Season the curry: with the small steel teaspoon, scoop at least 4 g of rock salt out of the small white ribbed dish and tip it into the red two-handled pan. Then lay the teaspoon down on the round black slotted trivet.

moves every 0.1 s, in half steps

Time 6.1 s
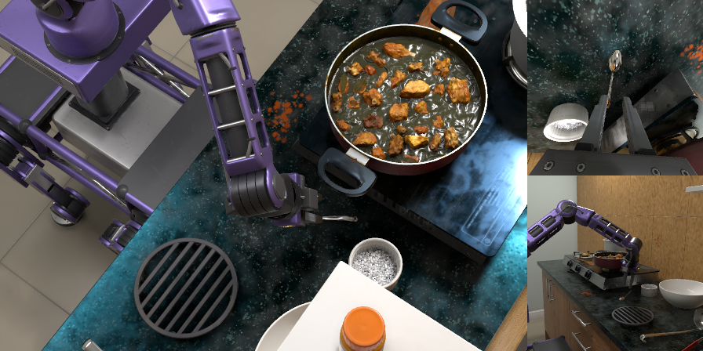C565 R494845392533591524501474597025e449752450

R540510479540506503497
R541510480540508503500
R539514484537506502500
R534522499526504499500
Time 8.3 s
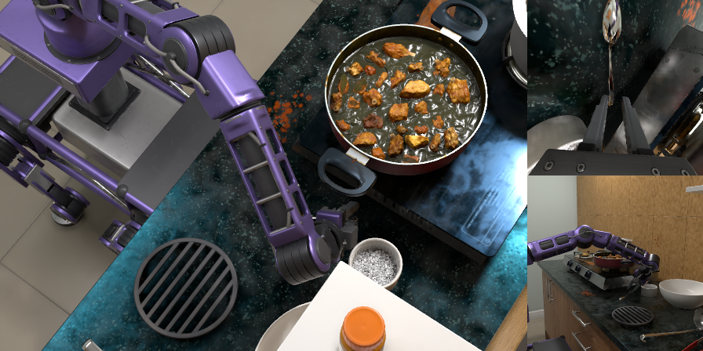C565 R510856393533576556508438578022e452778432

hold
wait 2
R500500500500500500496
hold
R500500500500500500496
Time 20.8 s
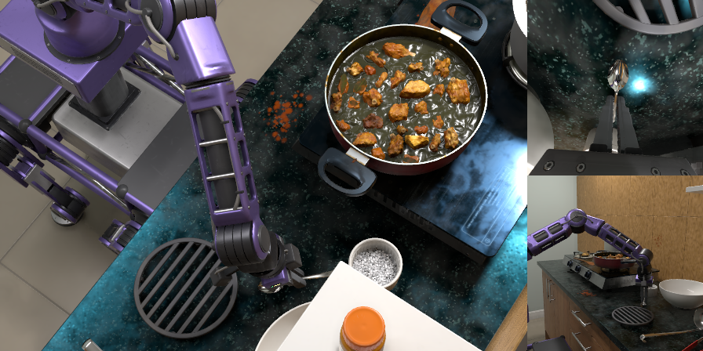C565 R486859365530595506480500598005e447760438

hold
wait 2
R503482500
R508460501500500497500
R525440502502502490500
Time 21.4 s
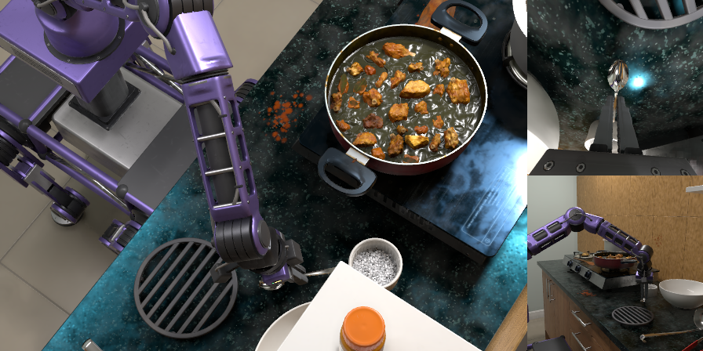C565 R487855365531595506480501598005e446758439

R547430502504506483500
R573436505505512475500
R593450506505514466500
R606466506505516461500e500502497
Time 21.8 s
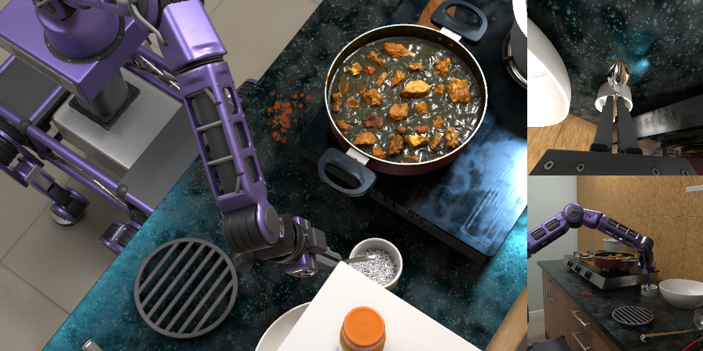C565 R502841365548588506488500599005e443754439

R609474506507516459500e505508496
R599480507507514462500e502510493
R581484504505514466500
R558488502503510476500
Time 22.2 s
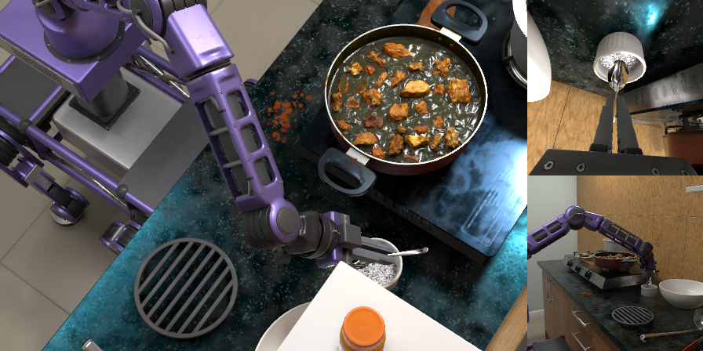C565 R525836367572569502500497600005e444756438

R538492501501506486500
R518496500501504492500
hold
hold
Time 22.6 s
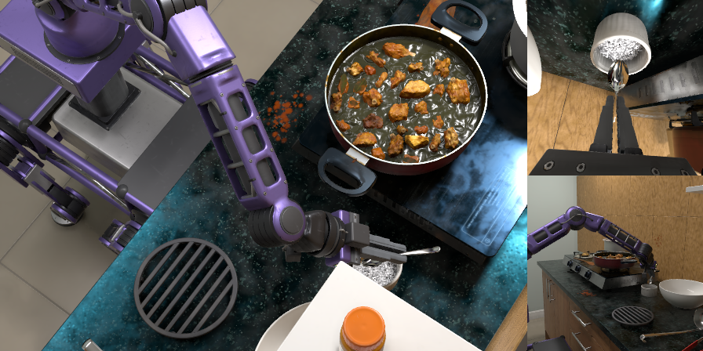C565 R528835367576565501502497600005e444757438

hold
R508502501496500490500
R515504502494502478500
R517512501495502473500
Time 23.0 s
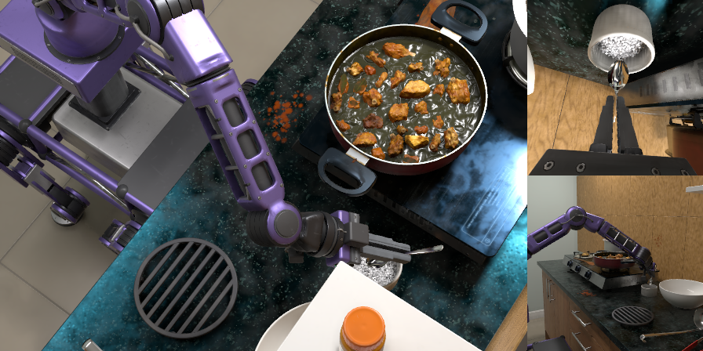C565 R530836367581559499502499600005e443756437

R515518502498502470500
R511530501500502476500
R507536502500500484500
R501534502
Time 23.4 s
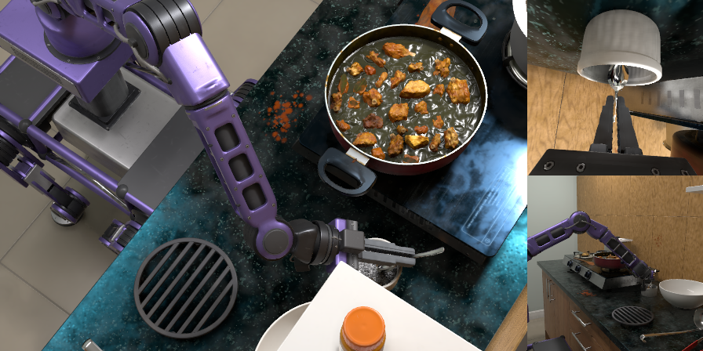C565 R533842367590544498503500600005e441761431

R494528500
R487516501
R480506502
R480504502500500506500
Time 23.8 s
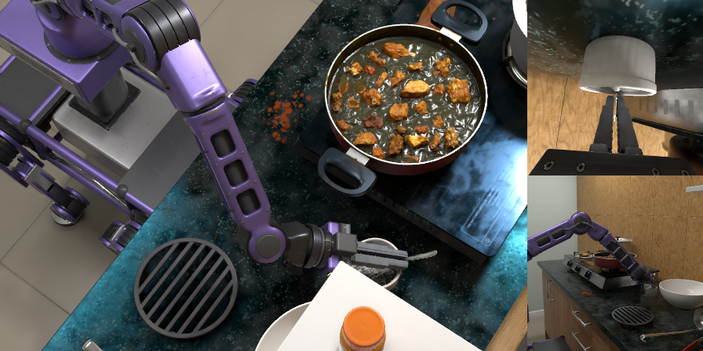C565 R529846367590544498503500600005e441762430

R484508500500500516500
R490514501501500526500
R492516499501500531500
R490518501500500527500
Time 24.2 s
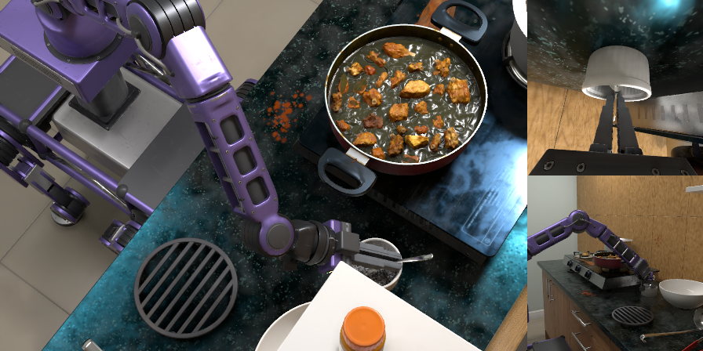C565 R527848368581558498502500600005e443760433

R493508501500500518500
R497496500501500510500
R502486499500500506500
R508476503500500497500
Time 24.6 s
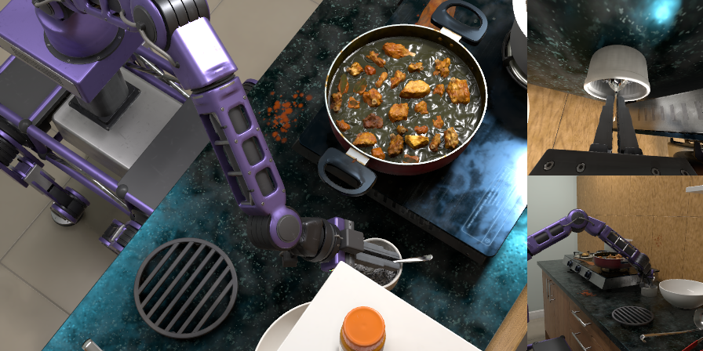C565 R527847368575566498503500600005e444759436

R517470507501500489500e498492504
R522472507500500479500
R525480510499500472500
R519494507499500472500
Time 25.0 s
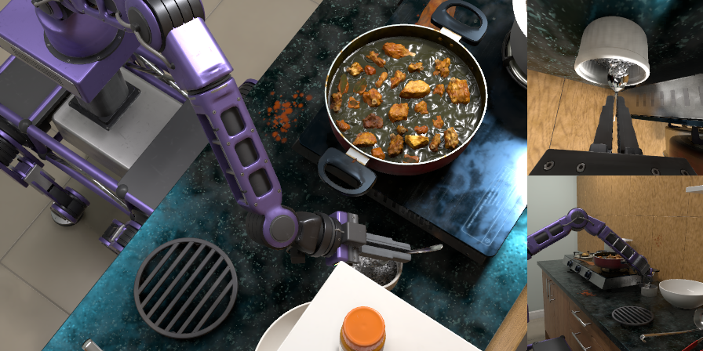C565 R531842369585552498503500600005e443758435

R512506505500500476500
R504518505499500487500
R496522501499500496500
R489516502
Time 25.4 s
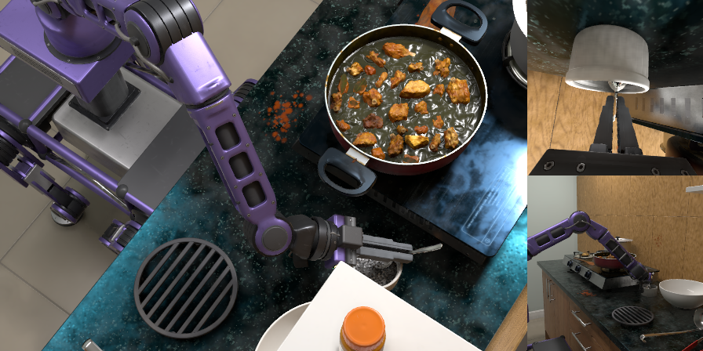C565 R532846370589545498502500600005e442761432

R480506502
R479500503
R480502502
R483504502500500506500
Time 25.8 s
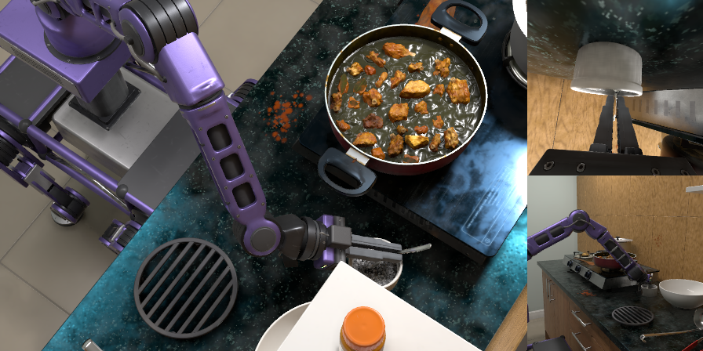C565 R527846371589545498502500600005e440760431

R487504501501500513500
R493508501500500518500
R494508500500500521500
R501502502501500523500
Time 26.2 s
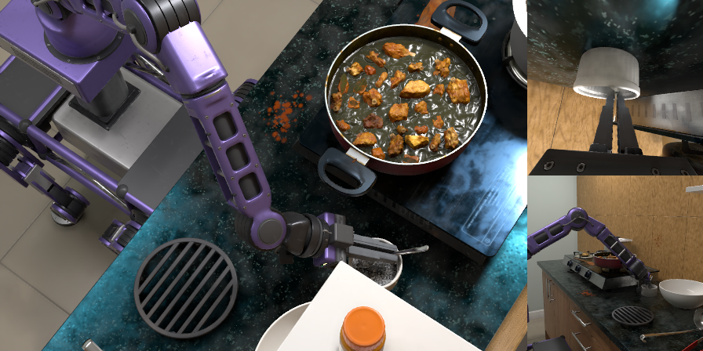C565 R526847371582557498502500600005e441758434

R506494500500500521500
R513484494501500510500
R518474487500500497500
R521476479500500484500
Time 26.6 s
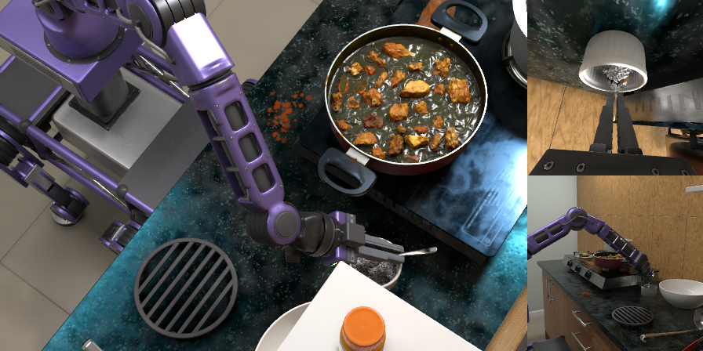C565 R528844369579562498502500600005e443757436

R524482479499500474500
R518496479500500473500
R512506484500500476500
R502518490498500486500
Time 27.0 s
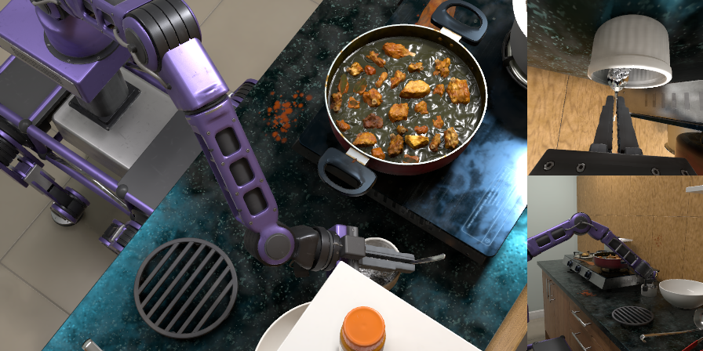C565 R532843365588547498502500600005e441763430

R495522497
R487514501
R480506499
R477500498502500499500
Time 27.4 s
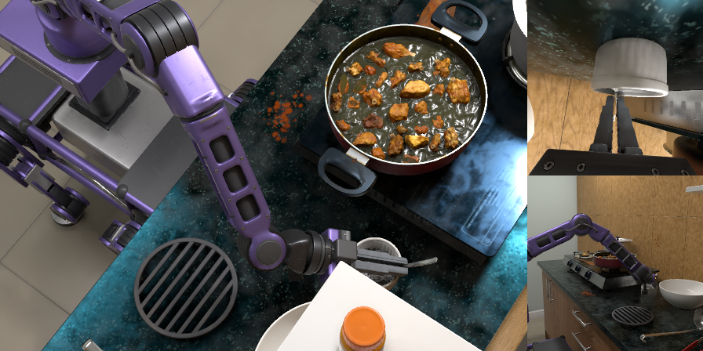C565 R530846365589545498502500600005e440764428

R479500500
R483502499501500504500
R489506499501500513500
R492510499500500521500
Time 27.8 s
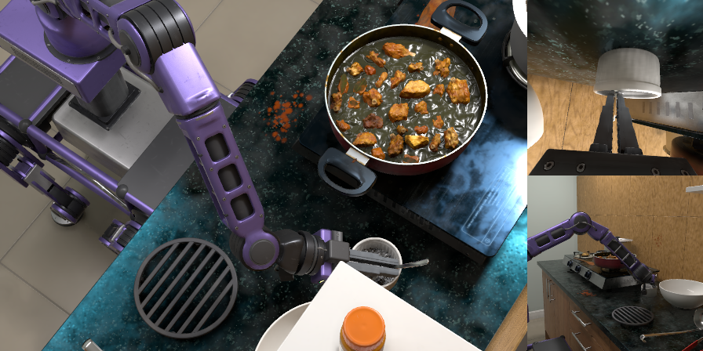C565 R526846364588548498502500600005e439762428

R494508500500500524500
R497506500500500521500
R504496499500500518500
R507492499501500526500
